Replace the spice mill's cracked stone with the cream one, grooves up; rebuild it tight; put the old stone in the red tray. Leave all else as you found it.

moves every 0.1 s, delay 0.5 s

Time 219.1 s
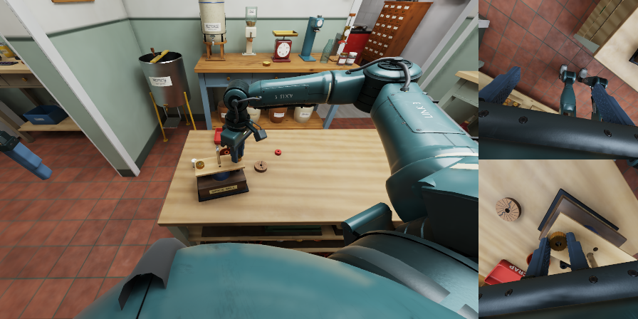C546 R496599347500600500446500416026e568533330 L390560293500600500592500539110e366518222 E477546

R501500500500557500500e499498500
R501500500500556500500
R501500500500557500500
R501500500500557500500e501495499
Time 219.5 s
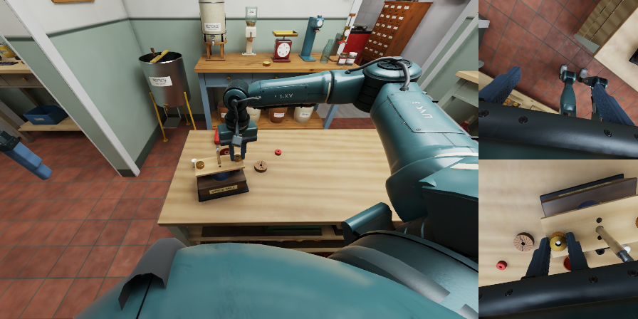C546 R496599347500600500401500489026e568532330 L391560293500600500592500539110e366518222 E477546

R501500500500557500500
R502500500500556500500
R502500500500556500500
R502500499500557500500
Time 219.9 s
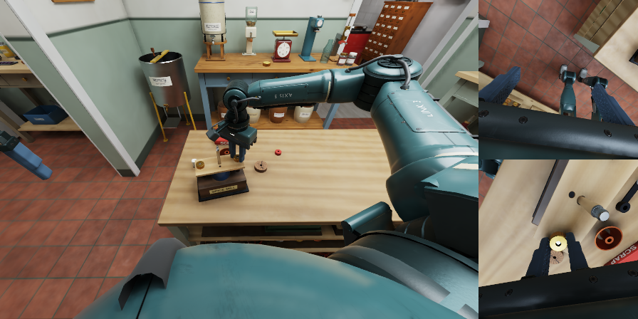C546 R496599347500600500425500566025e568532330 L391560293500600500592500539110e367518222 E477546

R502500499499556500500e499496500
R502500499499556500500
R502500499499557500500
R502500499499556499500
